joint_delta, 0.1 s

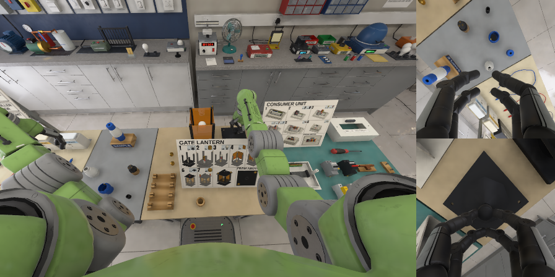R joints 2 34 37 16 33 -105 -14, 650 -218 79, 0 0 -100, 71 70 0, 20, tips 18 -18 145, 18 18 145, -18 5 141, -18 -5 141. L joints 51 25 79 12 67 -156 -19, 406 601 312, 0 -1 -100, -83 56 0, 21, tips 18 18 146, 18 -18 147, -18 -18 146, -18 18 147. Torso joints 840. Base. Head -2 56. Camera 106 -1 794, 55 -2 -83, -4 -100 0

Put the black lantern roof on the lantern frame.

R500480570489526446544485t500530484i500458474m500473482r500527482 L501499501500501500499499t500501500i500500500m500500500r500501500 B500500500
